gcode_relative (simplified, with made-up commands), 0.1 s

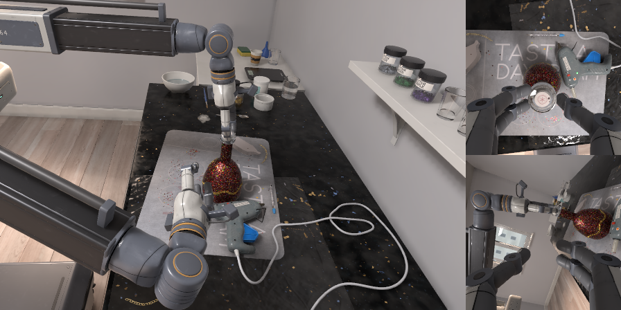R 659 -190 248, 14 99 -5, 35 -9 -93, 34, tips 0 -26 146, 12 25 146, -12 25 146. L 749 49 219, 18 -4 -98, -17 -99 1, 33, tips 0 25 145, 12 -24 146, -12 -25 147. Camera 617 -738 690, 16 81 -56, 99 -11 11

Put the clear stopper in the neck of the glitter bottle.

T1 G91 G1 X0.0 Y0.0 Z0.0 A0.0 B0.0 C0.0 S34.0
T2 G91 G1 X0.0 Y0.0 Z0.0 A0.0 B0.0 C0.0 S37.4
T2 M100 (thumb) 0.0 1.7 0.1
T2 M100 (index) 0.0 -1.5 0.0
T2 M100 (middle) 0.0 -1.6 0.1
